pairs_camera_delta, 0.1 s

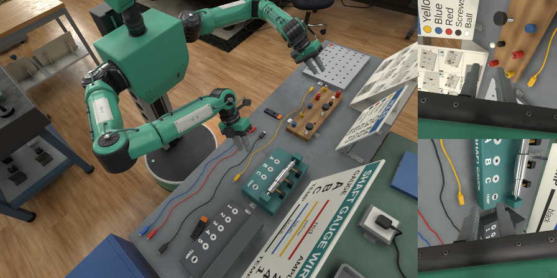R 131 33 851, 41 80 43, 68 5 -73, 28. L 479 -302 993, 66 69 30, -47 7 88, 26. Base. Camera 1726, -11 -55 -82

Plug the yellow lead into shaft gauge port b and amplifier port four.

R: position x=+4 y=+11 z=+12 rotation rx=-0.5 ry=-4.5 rz=+7.9 | L: position x=+10 y=+1 z=+22 rotation rx=+8.5 ry=-3.6 rz=+0.1 | base forward=+0 left=+0 turn_left=+0.0
